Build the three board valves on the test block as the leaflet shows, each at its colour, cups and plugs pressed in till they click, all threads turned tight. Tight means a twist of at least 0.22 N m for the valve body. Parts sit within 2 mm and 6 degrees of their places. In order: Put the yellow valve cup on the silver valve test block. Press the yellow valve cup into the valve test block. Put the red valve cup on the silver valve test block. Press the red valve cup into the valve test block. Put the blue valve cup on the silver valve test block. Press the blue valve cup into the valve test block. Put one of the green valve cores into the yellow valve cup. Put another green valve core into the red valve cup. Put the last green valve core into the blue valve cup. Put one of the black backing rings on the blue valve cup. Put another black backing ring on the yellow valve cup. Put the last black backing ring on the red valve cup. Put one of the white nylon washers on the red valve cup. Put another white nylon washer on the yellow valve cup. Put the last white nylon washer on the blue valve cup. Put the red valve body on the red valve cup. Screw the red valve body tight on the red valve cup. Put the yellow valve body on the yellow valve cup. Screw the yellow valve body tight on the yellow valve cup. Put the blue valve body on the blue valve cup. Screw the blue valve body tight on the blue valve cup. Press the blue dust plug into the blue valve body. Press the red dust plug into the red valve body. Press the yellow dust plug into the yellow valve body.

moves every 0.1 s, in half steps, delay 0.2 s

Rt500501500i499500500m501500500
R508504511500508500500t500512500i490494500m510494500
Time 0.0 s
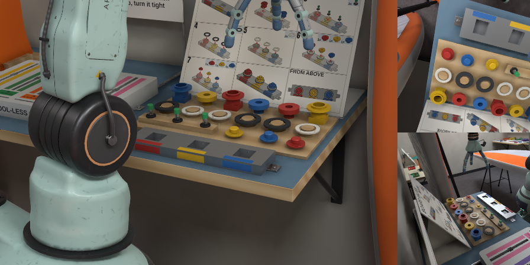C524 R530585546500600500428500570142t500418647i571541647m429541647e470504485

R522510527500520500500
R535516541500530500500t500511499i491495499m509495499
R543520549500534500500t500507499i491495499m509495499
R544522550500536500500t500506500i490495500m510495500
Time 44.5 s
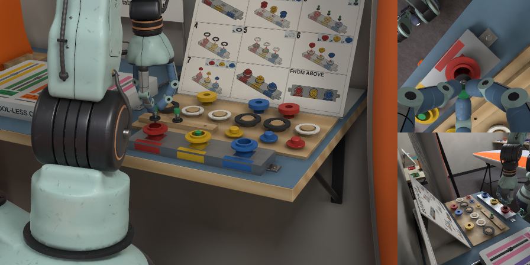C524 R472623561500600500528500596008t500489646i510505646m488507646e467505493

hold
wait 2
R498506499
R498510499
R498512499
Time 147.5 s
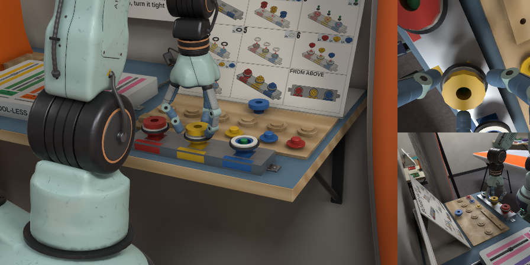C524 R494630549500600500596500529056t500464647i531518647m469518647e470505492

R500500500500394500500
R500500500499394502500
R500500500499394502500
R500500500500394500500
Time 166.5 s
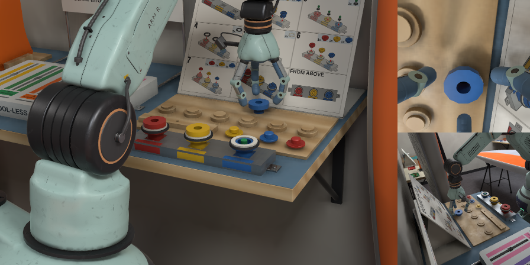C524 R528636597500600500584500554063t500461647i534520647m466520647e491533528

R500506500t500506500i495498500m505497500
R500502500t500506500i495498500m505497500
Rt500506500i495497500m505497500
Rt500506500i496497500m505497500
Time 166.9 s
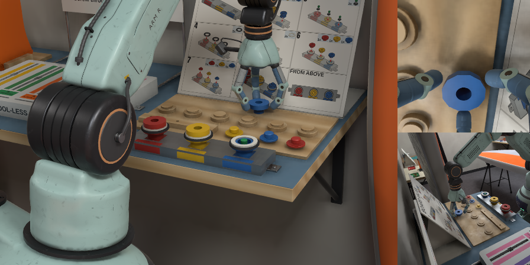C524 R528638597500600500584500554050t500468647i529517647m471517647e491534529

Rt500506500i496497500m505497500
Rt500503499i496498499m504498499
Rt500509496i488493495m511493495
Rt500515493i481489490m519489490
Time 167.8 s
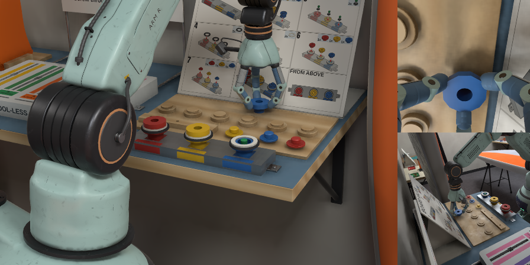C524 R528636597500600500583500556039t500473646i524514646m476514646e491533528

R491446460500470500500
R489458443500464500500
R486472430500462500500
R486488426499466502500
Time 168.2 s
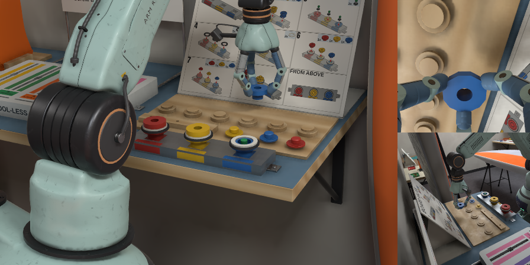C524 R527625589501600501569499572039t500473646i524514646m476514646e488524520

R485496425497466501500
R485500425498464499500
R484500422500464500500
R484500422499464502500
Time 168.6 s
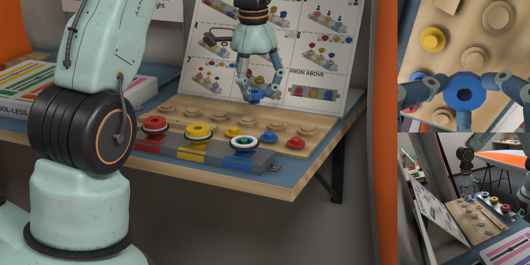C524 R524624572501600500547499588039t500474646i524514646m476514646e483515508

R485500425497466501500
R485500425498466499500
R485500425500464500500
R485502425499464502500
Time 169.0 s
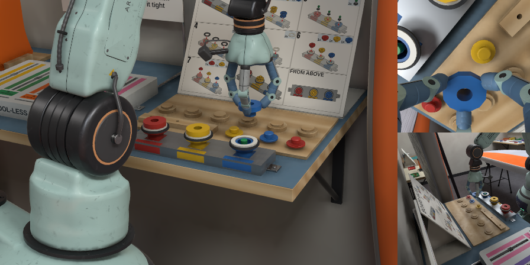C524 R520624553500600501519499598039t500474646i524514646m476514646e478509498

R485504427497466501500
R488508440498474499500
R490510454498484499500
R495508475
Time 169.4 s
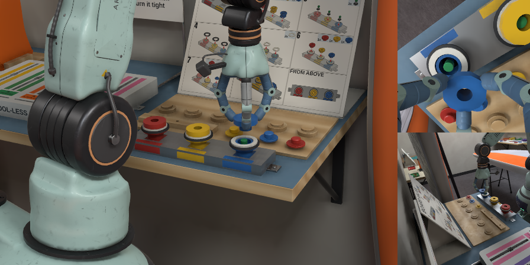C524 R517625540500600501498499600039t500474646i524514646m476514646e473505489

R499502493500498500500
hold
hold
hold
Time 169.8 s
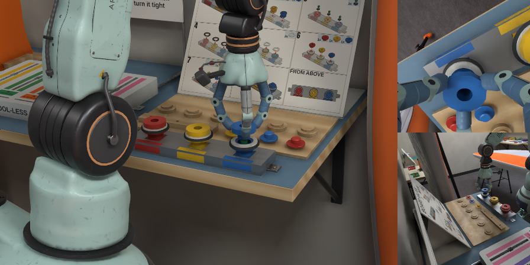C524 R517626537500600500495500600039t500474646i524514646m476514646e472505488

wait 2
R500506500
R501512498
R501512498
R500508500i479489490
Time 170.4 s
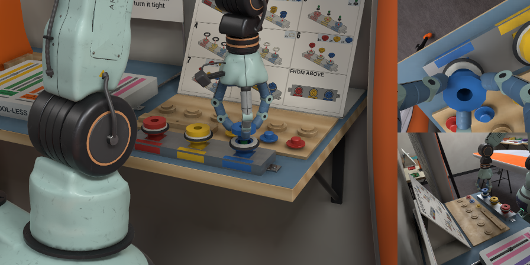C524 R517627537500600500495500600039t500474646i524514646m476514646e473505489

R500508500
R500508500
R500508500
R500508500500504500500
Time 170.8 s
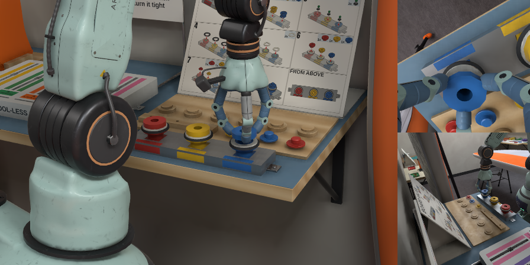C524 R517629537500600500495500600039t500474646i524515646m476514646e474505490

R500506500500520500500
R500502500500540500500
R500502500500570500500
R498502499500592500500
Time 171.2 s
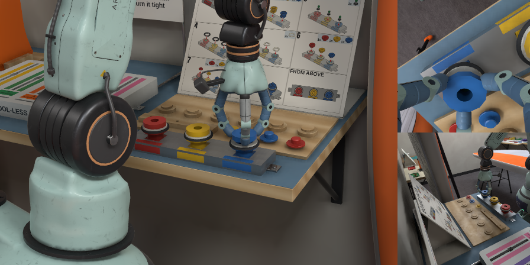C524 R517630537500600500517500599039t500474646i524514646m476514646e474506490

R498502499500602500500
R499504502499604502500
R499502502499608502500
R500502500500606500500
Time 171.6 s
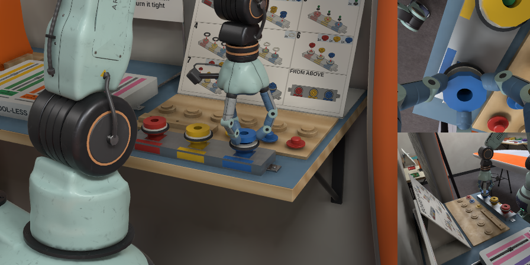C524 R516630537500600500574500567039t500474646i524514646m476514646e474506490

R500502500500606500500
R499502502500606500500
R499502502500606500500
R500502500500604500500
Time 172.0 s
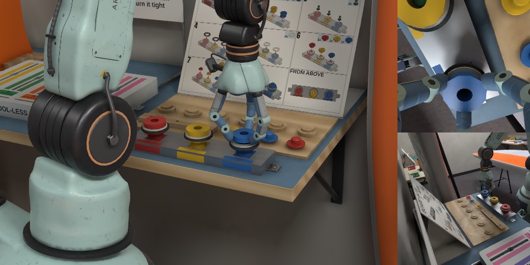C524 R516630537500600500600500495039t500474646i524514646m476514646e474506490

R500502500500604500500
R500502500500606500500
R500502500500606500500
R500502500500606500500
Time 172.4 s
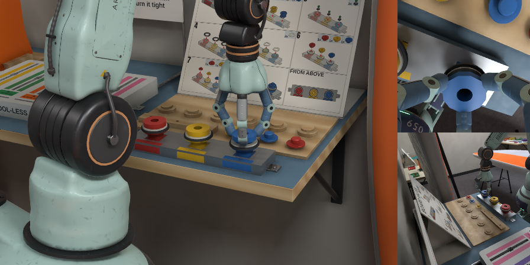C524 R516630537500600500567500426039t500474646i524514646m476514646e474506490

R502502501500606500500
R502502501500606500500
R500502500500606500500
R500502500500598500500
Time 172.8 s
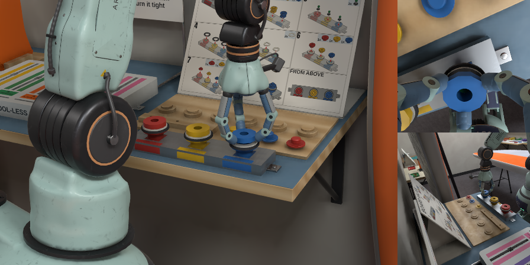C524 R517630537500600500494500400039t500474646i524514646m476514646e475506491

R500502500500562500500
hold
hold
hold
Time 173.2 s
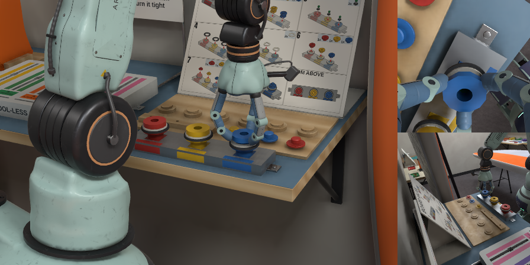C524 R517630537500600500449500414039t500474646i524514646m476514646e475506491

Rt500508497i489494496m511494496
R500502500500496500500t500499500i499500500m501500500
Rt500498500i502501500m498501500
R500502500500492500500t500496500i503502500m497502500
R500502500500474500500t500493500i506503500m495503500
R500500500500450500500t500493500m495503500
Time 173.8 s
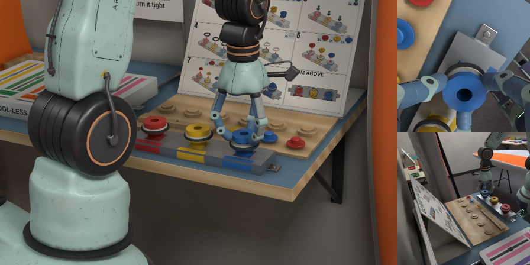C524 R517630537500600500451500413043t500471646i526515646m474515646e475506491

R500500500500424500500t500496500i503501500
R500500500500404500500
R500500500500396500500
R500498500500394500500
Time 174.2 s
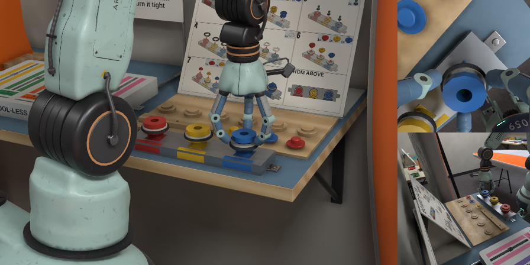C524 R517630537500600500493500400055t500464646i531518646m469518646e475506491

R500498500500394500500
R500500500500394500500
R500500500500394500500
R500500500500392500500
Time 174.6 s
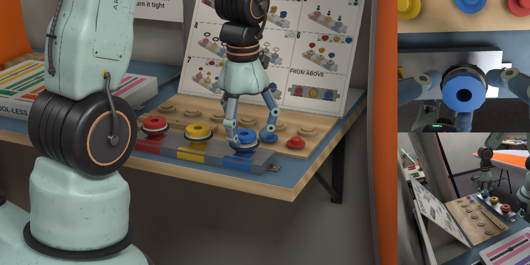C524 R517630537500600500566500425055t500464646i531517646m469518646e475506491

R500500500500394500500
R500500500500394500500
R500500500500396500500
R500498500500394500500
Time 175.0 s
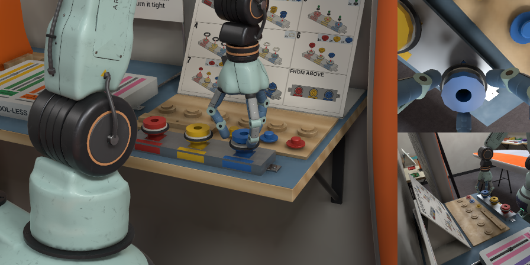C524 R517630537500600500600500495055t500464646i531517646m469518646e474506491

R500498500500392500500
R500500500500392500500
R500500500499396502500
R500500500499396502500
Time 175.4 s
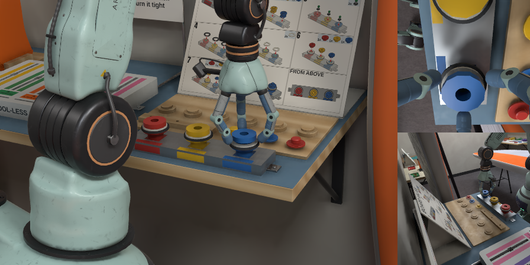C524 R517630537501600500573499568055t500464646i531517646m469518646e474506490

R500500500500394500500
R500500500500392500500
R500500500500394500500
R500500500500394500500
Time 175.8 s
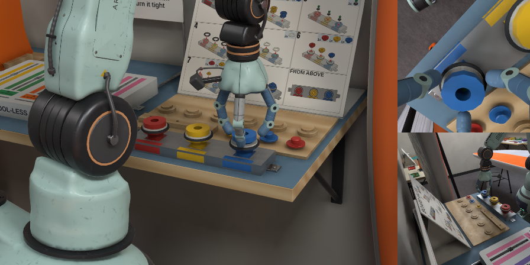C524 R517630537500600500503500600055t500464646i531517646m469518646e474506491

R500500500500392500500
R500498500500394500500
R500498500500394500500
R500500500500392500500
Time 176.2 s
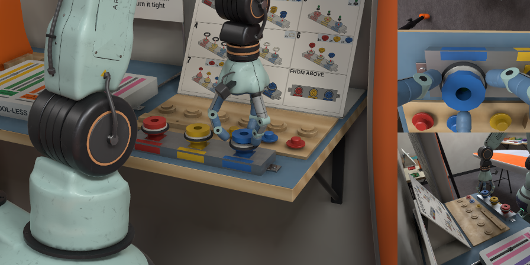C524 R517630537500600500431500573055t500464646i531517646m469518646e474506491

R500500500500394500500
R500500500500396500500
R500498500501394498500
R500500500500400500500
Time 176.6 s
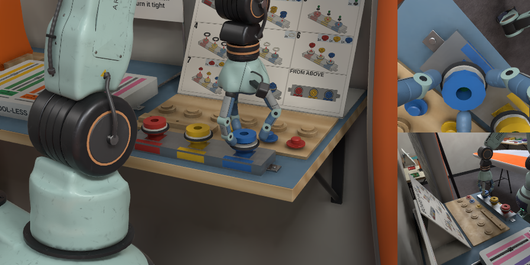C524 R517629537500600500400500501055t500464646i531517646m469518646e474506491

R499500497500438500500
hold
R500500500
R500500500500500500500
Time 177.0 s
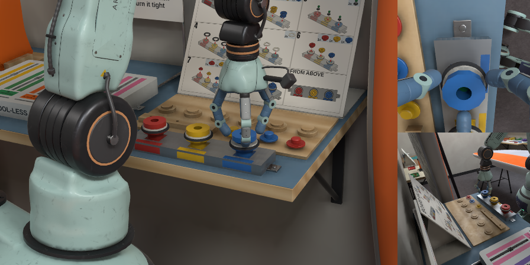C524 R517629537500600500415500447055t500464646i531517646m469518646e474506490

hold
R500500500
Rt500504500i496498500m504497500
R500500500500502500500
Rt500504500
R500500500500504500500t500504500i496498500m504498500
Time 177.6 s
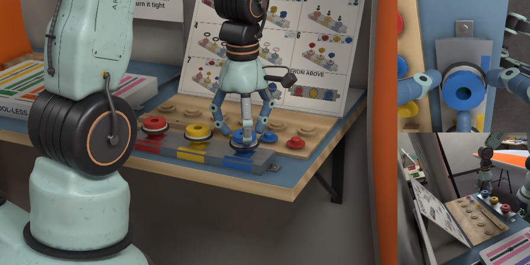C524 R517629537500600500415500447052t500466646i529517646m471517646e474506490

Rt500504500i496498500m504498500
R500500500500504500500t500504500m504498500
R500500500500506500500t500499500i500500501m501500500
R500500500500520500500t500505498i493496497m508495497
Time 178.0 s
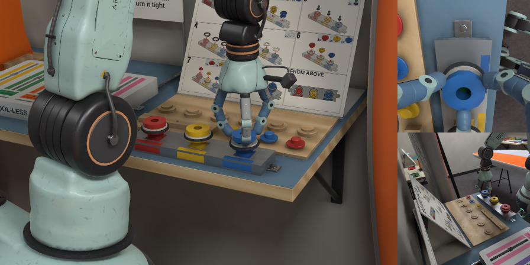C524 R517629537500600500414500449043t500471646i525515646m474515647e474506490

R500500500500542500500t500512495i484491493m515491493
R500500500500570500500t500517494i479488490m520487490
R500500500500594500500
R500500500500606500500i481490491
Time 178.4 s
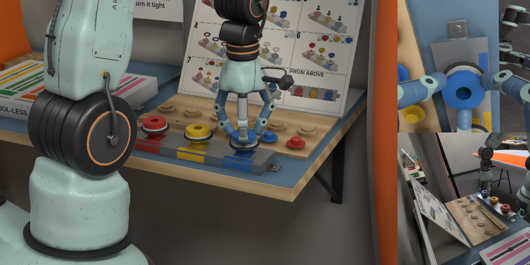C524 R517629537500600500403500478040t500472646i524513646m476514646e474506490

R500500500500606500500
R500500500500604500500t500515494
R500500500500606500500
R500500500500606500500
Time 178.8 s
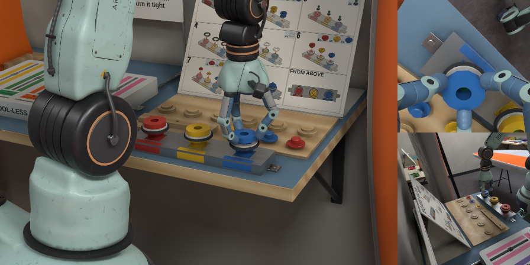C524 R517630537500600500411500545039t500472646i524514646m476514646e474506490

R500500500502606501500
R500500500502606501500
R500500500500610500500
R500500500500608500500
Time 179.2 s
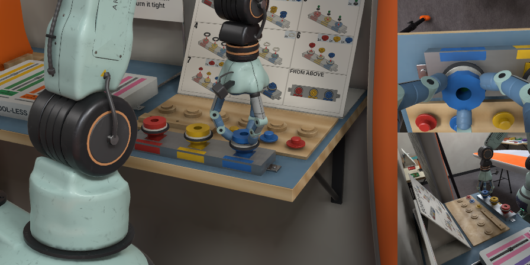C524 R517630537500600500469500595039t500472646i524514646m476514646e474506490

R500500500500606500500
R500500500500606500500
R500500500500606500500
R500500500502608501500i480490491m518487491
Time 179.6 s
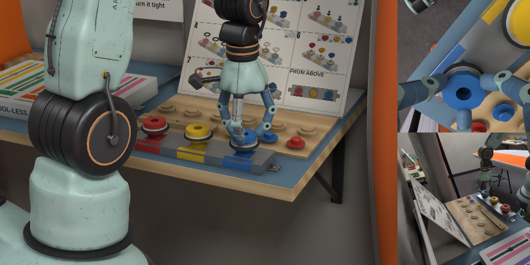C524 R517630537500600500547500588039t500472646i524514646m476514646e474506490

R500500500502608501500
R500500500500606500500
R500500500500606500500
R500500500500606500500
